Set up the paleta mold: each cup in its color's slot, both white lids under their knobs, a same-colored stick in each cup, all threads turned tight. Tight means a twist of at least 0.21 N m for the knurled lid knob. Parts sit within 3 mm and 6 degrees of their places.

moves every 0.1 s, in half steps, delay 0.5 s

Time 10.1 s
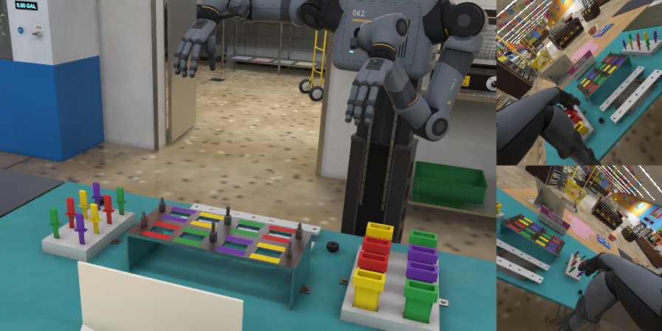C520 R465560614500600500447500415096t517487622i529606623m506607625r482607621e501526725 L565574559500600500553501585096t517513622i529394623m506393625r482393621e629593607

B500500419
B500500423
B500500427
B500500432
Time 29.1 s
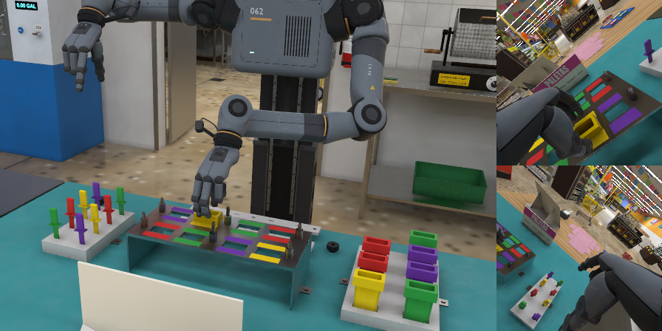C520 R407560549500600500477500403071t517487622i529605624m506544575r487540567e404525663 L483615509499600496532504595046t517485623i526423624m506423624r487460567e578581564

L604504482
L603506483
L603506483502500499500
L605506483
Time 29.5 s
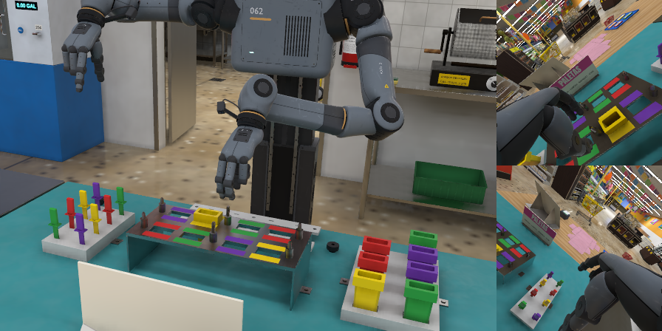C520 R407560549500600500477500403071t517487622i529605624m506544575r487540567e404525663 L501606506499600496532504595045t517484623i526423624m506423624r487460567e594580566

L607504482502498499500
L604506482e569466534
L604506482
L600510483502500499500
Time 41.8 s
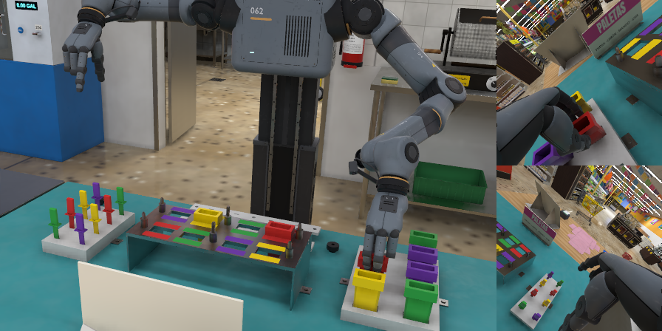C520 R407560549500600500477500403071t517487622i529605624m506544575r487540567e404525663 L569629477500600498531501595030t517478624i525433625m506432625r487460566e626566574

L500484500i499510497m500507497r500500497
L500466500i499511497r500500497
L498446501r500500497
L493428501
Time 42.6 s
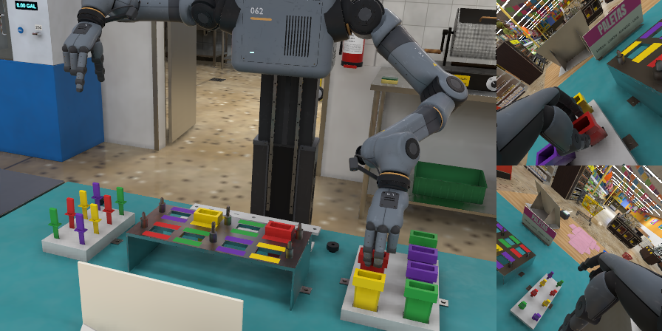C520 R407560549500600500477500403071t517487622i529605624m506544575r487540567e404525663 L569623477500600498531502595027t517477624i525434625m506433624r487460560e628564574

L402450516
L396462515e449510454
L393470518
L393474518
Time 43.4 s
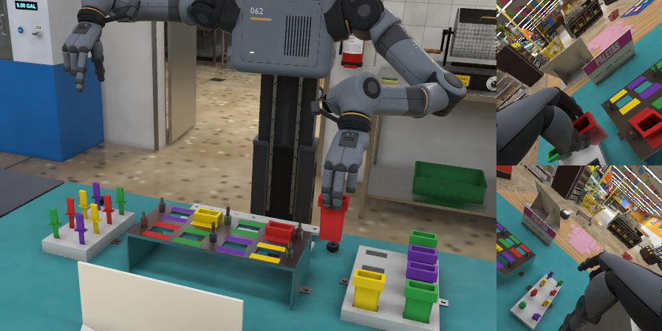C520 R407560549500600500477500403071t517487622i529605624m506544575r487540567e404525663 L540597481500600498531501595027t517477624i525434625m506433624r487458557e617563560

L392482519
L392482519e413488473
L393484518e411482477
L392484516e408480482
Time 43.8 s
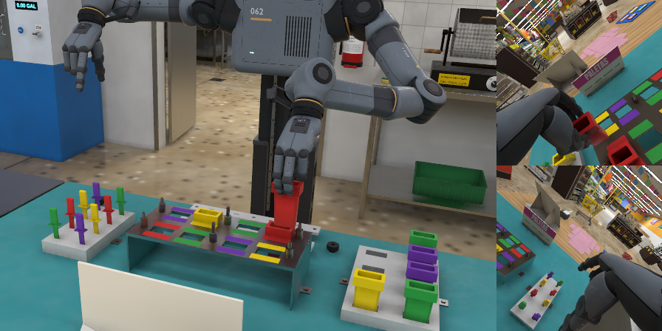C520 R407560549500600500477500403071t517487622i529605624m506544575r487540567e404525663 L517593485500600499531501595027t517477624i525434625m506433624r487458557e600565552

L393488518498500501500e409480490
L396496518e409478497
L402510516
L411524514
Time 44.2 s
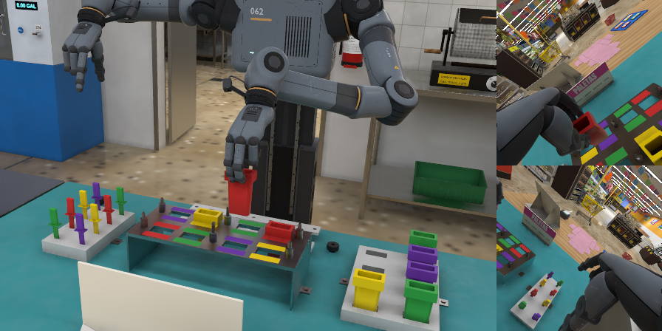C520 R407560549500600500477500403071t517487622i529605624m506544575r487540567e404525663 L493589489500600498532502595027t517477624i525434625m506433624r487458557e581563547

L435542512
L459552507
L484548503
L497532500
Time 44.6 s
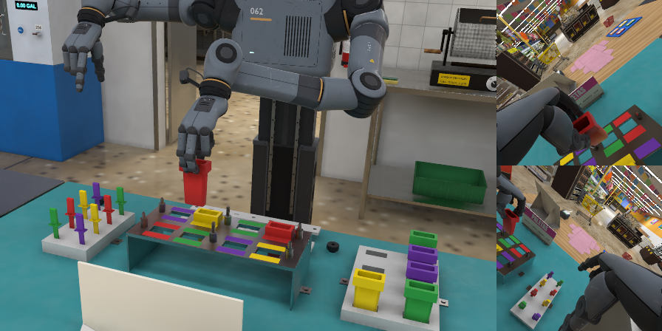C520 R407560549500600500477500403071t517487622i529605624m506544575r487540567e404525663 L468588493500600498532502595027t517477624i525434625m506433624r487458557e561559546

L502516499
hold
hold
hold
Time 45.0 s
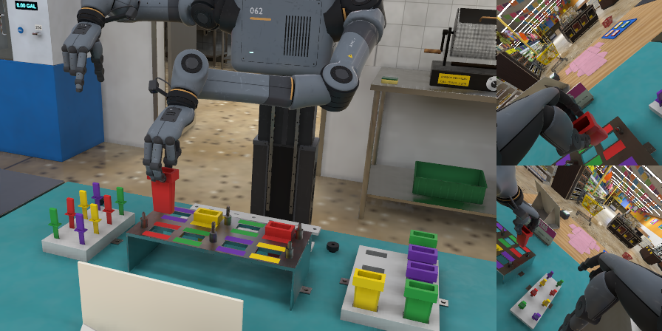C520 R407560549500600500477500403071t517487622i529605624m506544575r487540567e404525663 L458597495500600498532502595027t517477624i525434625m506433624r487458557e552559549

hold
hold
hold
hold
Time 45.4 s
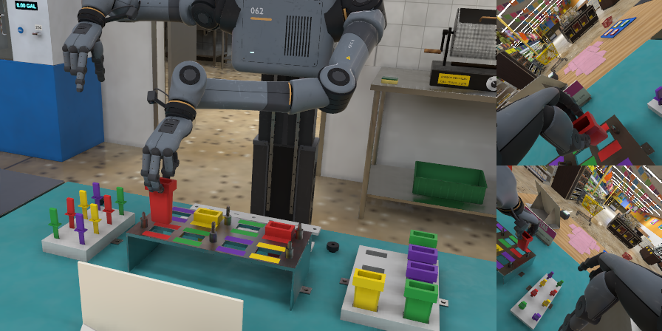C520 R407560549500600500477500403071t517487622i529605624m506544575r487540567e404525663 L458599495500600498532502595027t517477624i525434625m506433624r487458557e552559550

L501512502500498500500
L503526500501498502500
L502542499503498500500
L500552500
L501558502
L501558502e499512508
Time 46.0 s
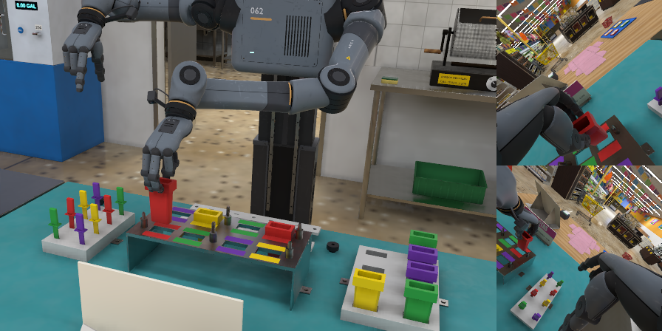C520 R407560549500600500477500403071t517487622i529605624m506544575r487540567e404525663 L458600495500600498531502595027t517477624i525434625m506433624r487458557e552560550

L501556502e496508508
L502552499
L502540499
L501526502
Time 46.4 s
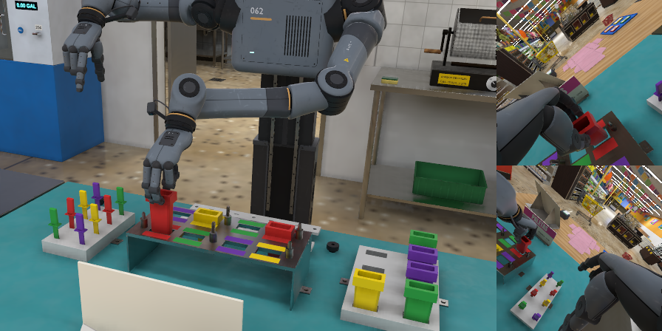C520 R407560549500600500477500403071t517487622i529605624m506544575r487540567e404525663 L458611495500600499531501595027t517477624i525434625m506433624r487458557e551562552

L501512502
hold
hold
hold
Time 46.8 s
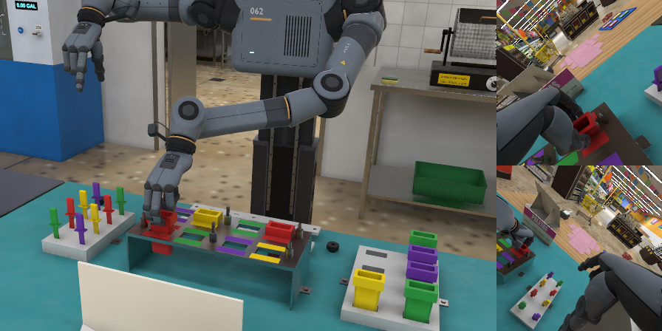C520 R407560549500600499477500403071t517487622i529605624m506544575r487540567e404525663 L458621495500600499531501595027t517477624i525434625m506433624r487458557e550564554

hold
hold
hold
hold
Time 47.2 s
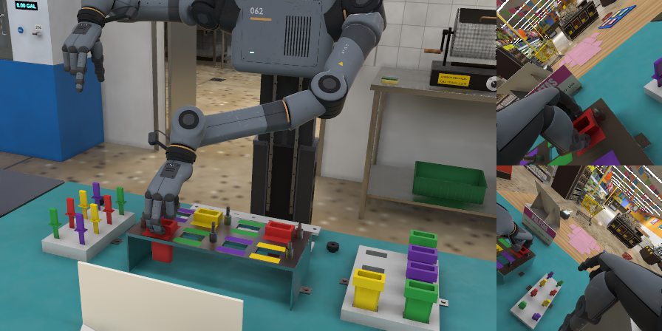C520 R407560549500600500477500403071t517487622i529605624m506544575r487540567e404525663 L458623495500600499531501595027t517477624i525433625m506433624r487458557e549564555

Lt501491498i500505499m500503499
Lt499500500i500501500m500501500
Lt500501500i500499500m500499500
Lt500501500i500498500m500498500
Lt500502500i500498500m500498500
Lt500502500i500497500m500497500
Lt500507500i501491500m500492500r500501504
Lt500505500r500501505
Li501495499r500502506
Lr500501505
Lr500500504
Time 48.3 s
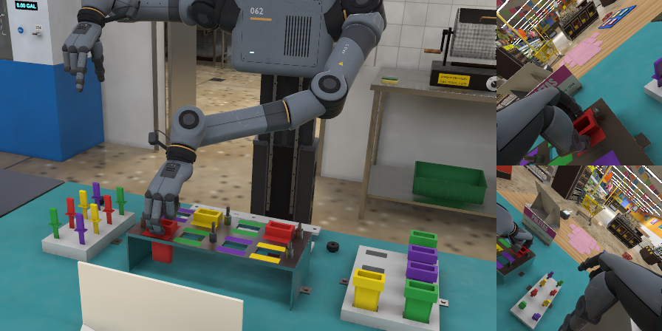C520 R407560549500600499477500403071t517487622i529605624m506544575r487540567e404525663 L458623495500600499531501595033t516480624i526430625m506430625r487458557e549564555

hold
Lt500499500r500500502
L500498500r500500501
L500490500
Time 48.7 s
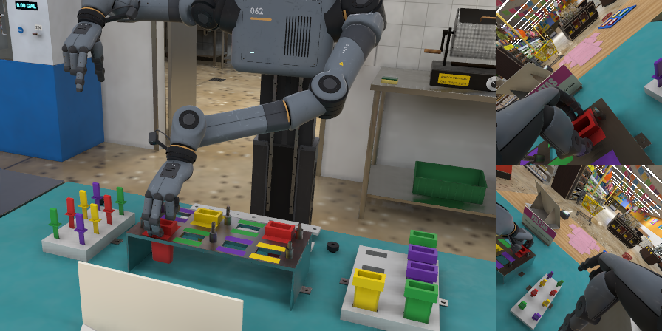C520 R407560549500600500477500403071t517487622i529605624m506544575r487540567e404525663 L458623495500600499531501595046t516485624i526423625m506423625r487460564e549564555

L502476499
L510458497
L525440493
L551438484
L575450475e577502473
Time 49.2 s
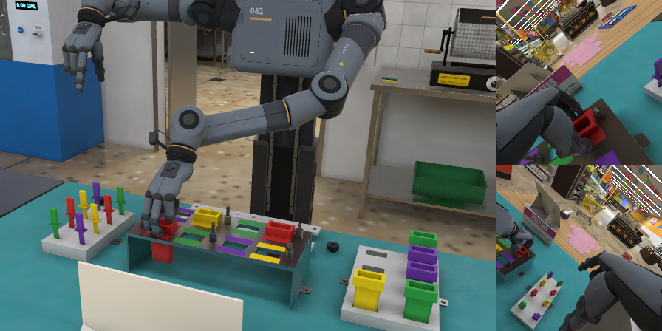C520 R407560549500600500477500403071t517487622i529605624m506544575r487540567e404525663 L458622495500600499531501595045t516484624i526423624m506423625r487460567e550564555

L596466468e588504477
L603480465e591506488
L604490466e587506496
L604496466e584504501
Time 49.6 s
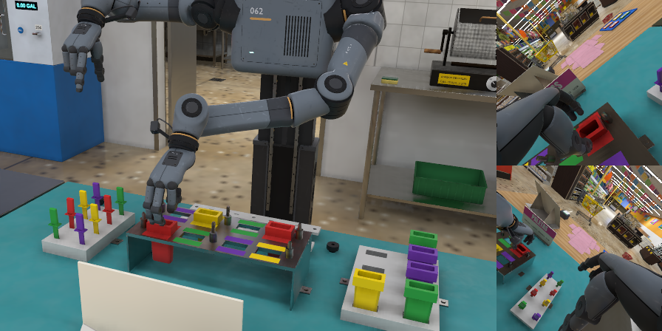C520 R407560549500600499477500403071t517487622i529605624m506544575r487540567e404525663 L462613494499600498531502595045t516484624i526423624m506423625r487460567e557564551

L603502468e582502505
L603504468e579498508
L603504465e576494510
L603504465
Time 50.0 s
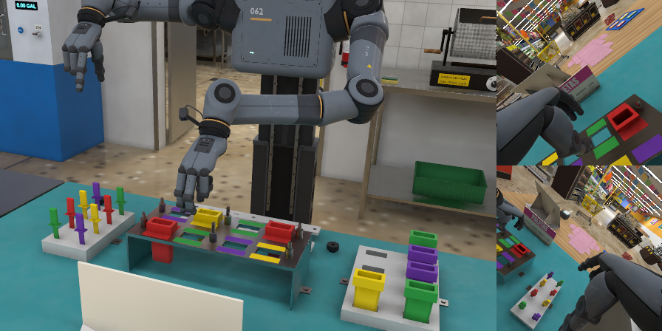C520 R407560549500600499477500403071t517487622i529605624m506544575r487540567e404525663 L482606487499600498531502595045t516484624i526423624m506423625r487460567e576565548

L603506465
L604506466
L603504468
L603504468
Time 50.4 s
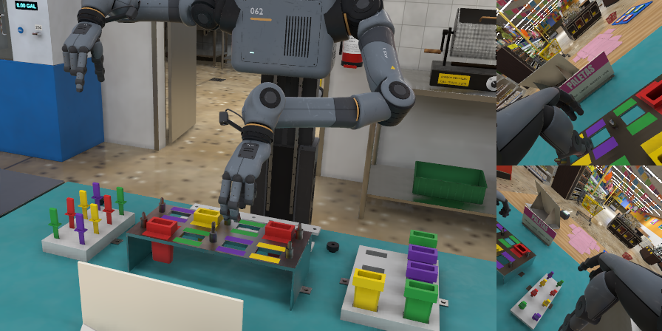C520 R407560549500600499477500403071t517487622i529605624m506544575r487540567e404525663 L504606480499600499531502595045t516484624i526423624m506423625r487460567e593565550

L601508466e553476514
L600512467
L596516468
L590526471
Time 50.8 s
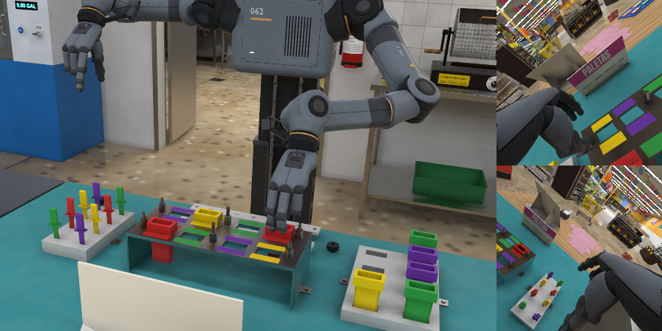C520 R407560549500600499477500403071t517487622i529605624m506544575r487540567e404525663 L529608471499600499531501595045t516484624i526423624m506423625r487460567e607563554

L575534475
L556542483
L532542489
L515536496
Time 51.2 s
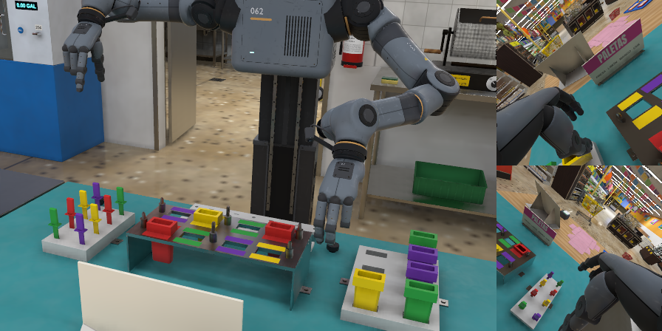C520 R407560549500600499477500403071t517487622i529605624m506544575r487540567e404525663 L550610464500600499531501595045t516484624i526423624m506423625r487460567e617558557

L504522499
hold
hold
hold
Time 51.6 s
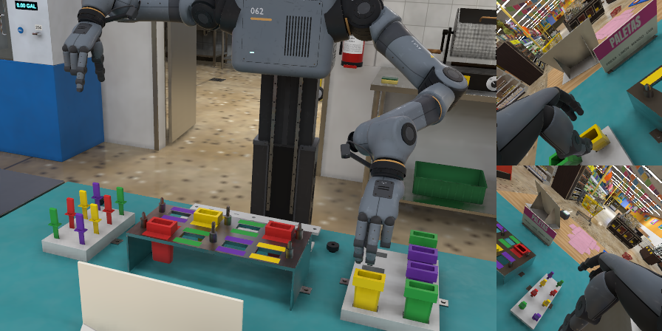C520 R407560549500600499477499403071t517487622i529605624m506544575r487540567e404525663 L562617460499600499531501595045t516484624i526423624m506423625r487460567e619559559

L500500500
hold
hold
hold
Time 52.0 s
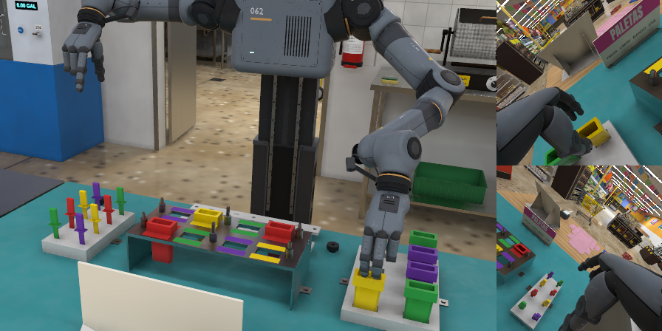C520 R407560549500600500477500403071t517487622i529605624m506544575r487540567e404525663 L563621460500600499530501595045t516484624i526423624m506423625r487460567e619560559

L498510501502502499500
L497520500
L499530498
L500532500t500497500i500502500m500503500
L501528502t500494500i500505500m500505500
L500520500m500505500
Lt500495500i500504500m500505500
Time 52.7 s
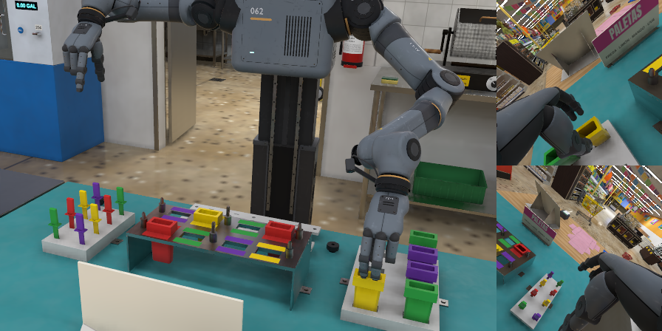C520 R407560549500600499477499403071t517487622i529605624m506544575r487540567e404525663 L563624459500600499531501595045t516484624i526423624m506423625r487460567e618560559

Lt500495500i500504500m500505500
Lt500495500i500504500m500505500
Lt500499500i500504500m500501500
Lt500498499i500499500m500501499
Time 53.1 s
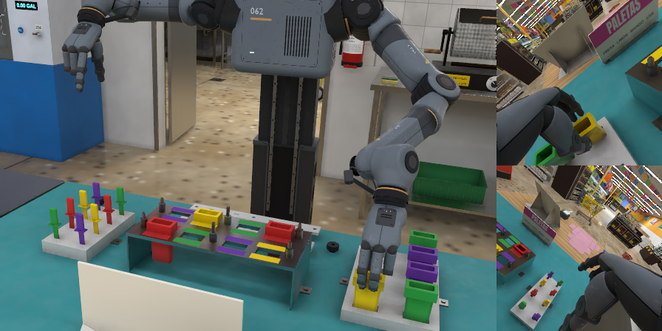C520 R407560549500600500477500403071t517487622i529605624m506544575r487540567e404525663 L563630460500600500531500595035t516479624i526427624m506428625r487460567e616563559

Lt501492498i500501499m500504498r500500499
Lt501486497i500504499m500507498r500500497
Lt501483496i499508499m500509498
L500498500r500500497
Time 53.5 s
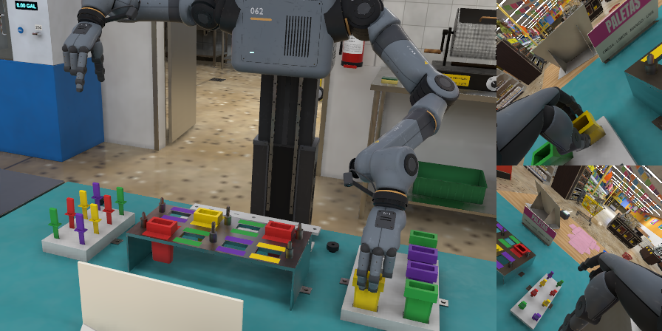C520 R407560549500600500477500403071t517487622i529605624m506544575r487540567e404525663 L563629459500600499531500595030t516477624i526430625m506431625r487460567e616563559

L500486500m500509497r500500497
L500472500r500500497
L500452500r500500497
L497436503e521472494
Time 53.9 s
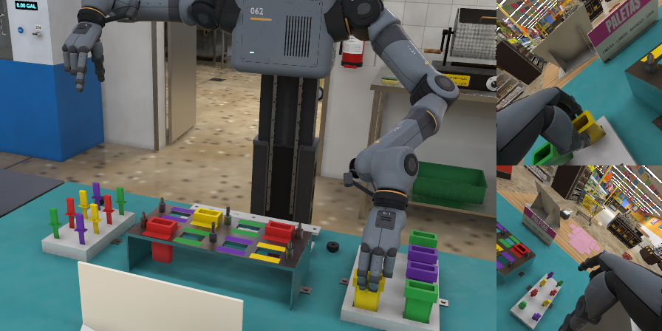C520 R407560549500600500477500403071t517487622i529605624m506544575r487540567e404525663 L563630459500600499531500595027t516474623i526430625m506431625r487460564e616563559

L488420505m500508497r500499497e522466492
L478412508
L459412513
L443418518t502484496r500499499
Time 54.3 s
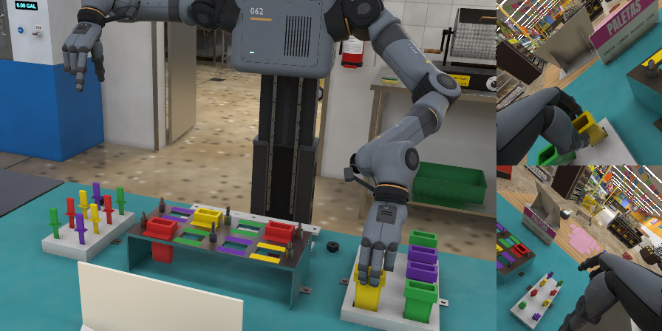C520 R407560549500600500477500403071t517487622i529605624m506544575r487540567e404525663 L563622459500600499531501595027t516475624i526431625m506431625r487460560e617561559

L431430523
L421442526
L413454530500500500500
L410462529
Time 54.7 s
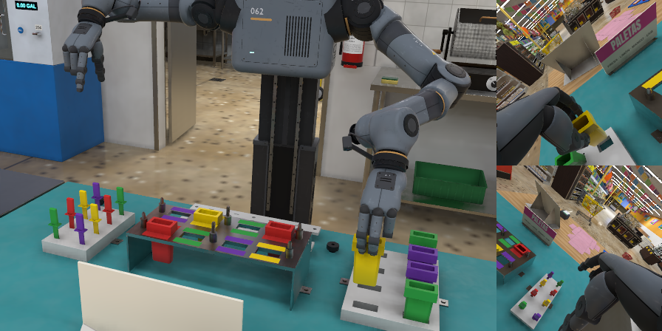C520 R407560549500600500477500403071t517487622i529605624m506544575r487540567e404525663 L556604462500600499531501595027t516475624i526431625m506431625r487459558e621555557

L409472531498500501500
L409480531e454504476
L416498530
L428516526500502500500
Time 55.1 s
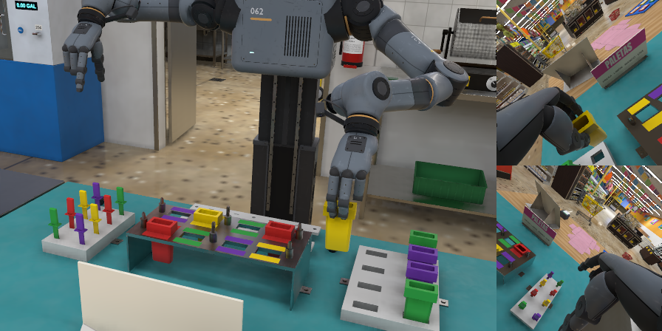C520 R407560549500600500477500403071t517487622i529605624m506544575r487540567e404525663 L539592468500600499531501595027t517475624i526431625m506432625r487458557e616554553

L448536519
L470546511
L488542505
L498528501
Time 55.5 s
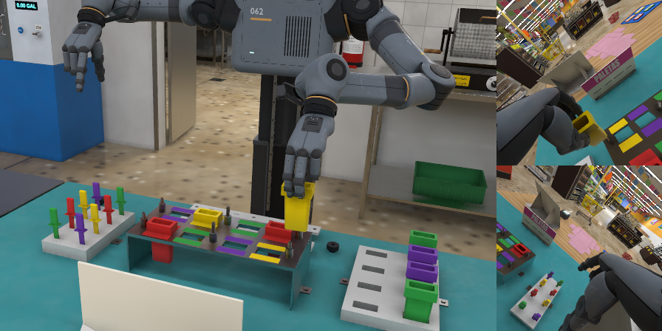C520 R407560549500600500477500403071t517487622i529605624m506544575r487540567e404525663 L523589473500600498531502595027t517475624i526431625m506432625r487458557e606555548

L501514502
hold
hold
hold
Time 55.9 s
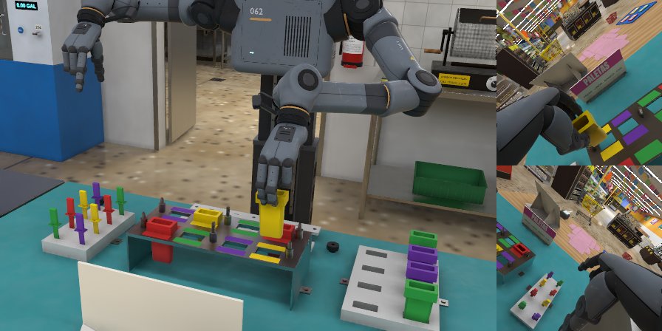C520 R407560549500600500477500403071t517487622i529605624m506544575r487540567e404525663 L515598476500600498532502595027t517475624i526431625m506432625r487458557e600560548

hold
hold
L502510499498502504500
L503524500497504505500
L503542500498504504500
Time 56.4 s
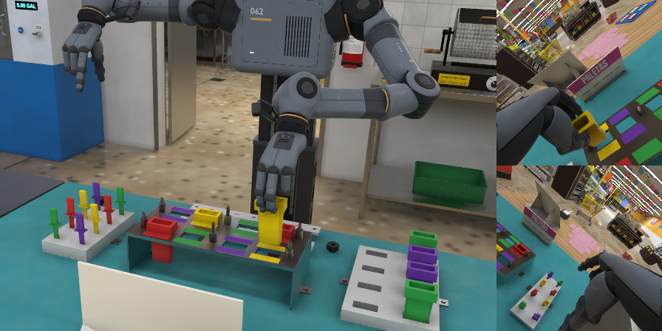C520 R407560549500600500477500403071t517487622i529605624m506544575r487540567e404525663 L515599476500600498532502595027t517475624i526431625m506432625r487458557e600560549

L503554500
L500560500
L500560500
L500558500e495514509
L501556502498502501500e496512508
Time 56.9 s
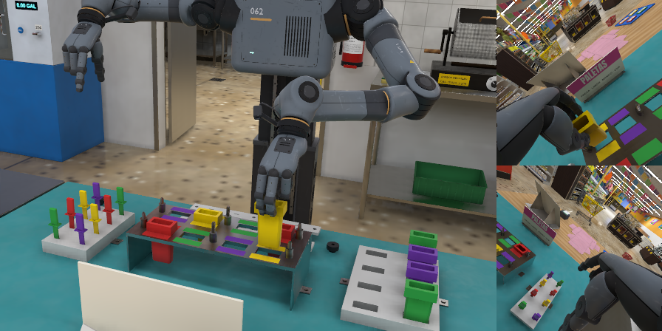C520 R407560549500600500477500403071t517487622i529605624m506544575r487540567e404525663 L515603476497600497534504594027t517475624i526431625m506432625r487458557e601562551

L501544502
L501530502
L500512500
hold
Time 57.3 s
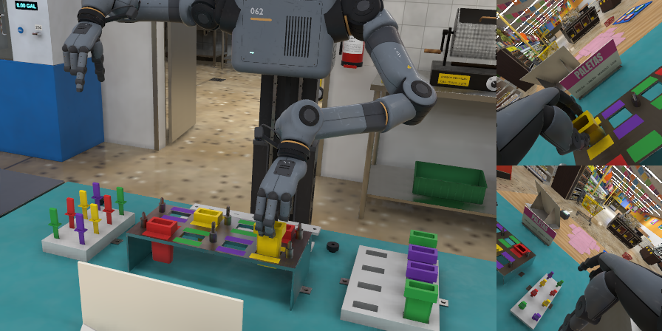C520 R407560549500600500477500403071t517487622i529605624m506544575r487540567e404525663 L515617476497600497534504594027t517475624i526431625m506432625r487458557e600566553

hold
Lt501489497i500506498m500506498r500499499
Lt500496499i500502499m500502499r500499500
Lt500501500i500499500m500499500r500501500
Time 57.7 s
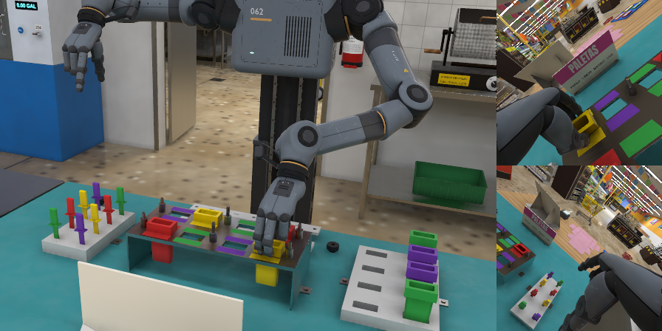C520 R407560549500600499477499403071t517487622i529605624m506544575r487540567e404525663 L515624476496600497535504594027t517475624i526431625m506432625r487458557e599568554

Lt500501500i500499500m500499500r500501501
Lt500502500i500498500m500498500
Lt500503500i500498500m500498500
Lt500506500i500495500m500495500r500500501
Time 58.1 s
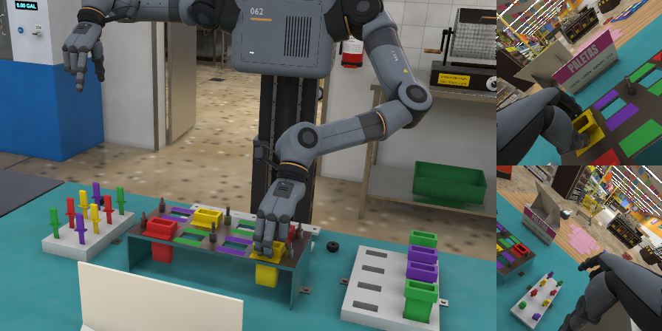C520 R407560549500600499477500403071t517487622i529605624m506544575r487540567e404525663 L515624476496600497535504594028t516475623i526431624m506431625r486457557e599568554

Lt500510500i501494500m500494500r500501505
Lt500510500r500501505
Lt500508500i500498500r500501506
Lr500501505
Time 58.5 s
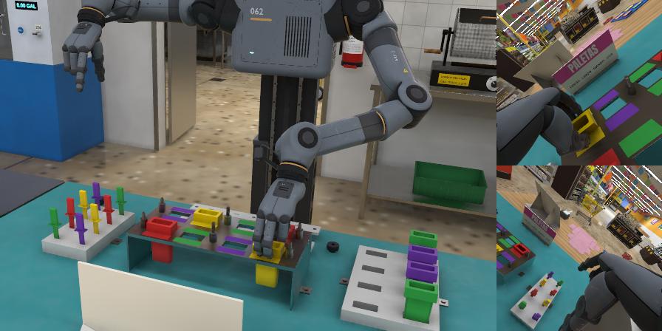C520 R407560549500600499477500403071t517487622i529605624m506544575r487540567e404525663 L515624476496600497535504594032t517477623i526428625m506429625r487458557e599568554

hold
L500498500
L500486500t500501501
L502470499t500499501
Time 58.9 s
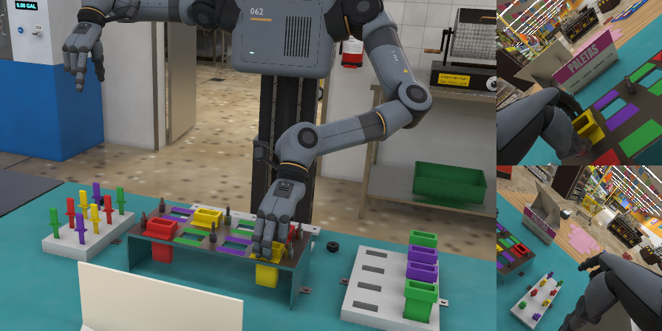C520 R407560549500600499477500403071t517487622i529605624m506544575r487540567e404525663 L515624476496600497535504594047t517486623i526422625m506423625r487459563e599568554

L506444501t500497500
L515428506t500497500
L536432512502498499500t500497500
L559450519
